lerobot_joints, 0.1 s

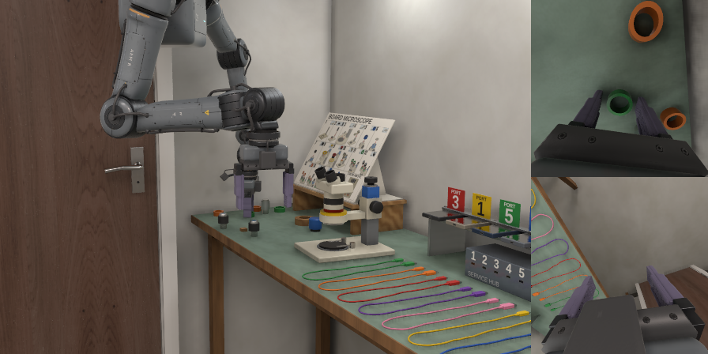R joints -22 -3 20 122 21 -102 35, 269 -380 248, 0 0 -100, -96 -27 0, 94. L joints 31 62 -116 61 -8 5 99, 171 583 16, 0 -1 -100, 5 100 -1, 59. Torso joints 702. Base. Camera 332 -1773 528, -4 99 -16, 100 4 0
{"right_j1.pos": -21.5, "right_j2.pos": -3.4, "right_j3.pos": 19.8, "right_j4.pos": 122.1, "right_j5.pos": 20.7, "right_j6.pos": -101.5, "right_j7.pos": 34.5, "right_grip.pos": 100, "left_j1.pos": 31.0, "left_j2.pos": 61.9, "left_j3.pos": -116.2, "left_j4.pos": 61.1, "left_j5.pos": -7.5, "left_j6.pos": 5.1, "left_j7.pos": 98.5, "left_grip.pos": 62, "t1.pos": 702.3, "forward.pos": 0.0, "left.pos": 0.0, "turn_left.pos": 0.0}

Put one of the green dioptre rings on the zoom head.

{"right_j1.pos": -21.5, "right_j2.pos": -3.4, "right_j3.pos": 19.8, "right_j4.pos": 122.1, "right_j5.pos": 20.7, "right_j6.pos": -101.5, "right_j7.pos": 34.5, "right_grip.pos": 100, "left_j1.pos": 31.0, "left_j2.pos": 61.9, "left_j3.pos": -116.2, "left_j4.pos": 61.2, "left_j5.pos": -7.5, "left_j6.pos": 5.1, "left_j7.pos": 98.5, "left_grip.pos": 21, "t1.pos": 702.3, "forward.pos": 0.1, "left.pos": 0.0, "turn_left.pos": 0.0}
